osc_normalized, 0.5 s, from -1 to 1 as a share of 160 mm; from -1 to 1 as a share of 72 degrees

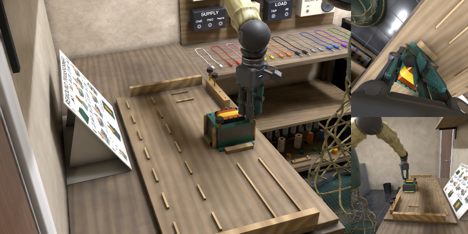R 659 -56 138, 0 0 -100, 98 21 0, 28. Camera 1353 738 728, -41 -76 -51, -86 50 -5

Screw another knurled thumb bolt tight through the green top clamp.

[-0.024, -0.065, 0.002, 0.000, 0.000, -0.008, 0.53]
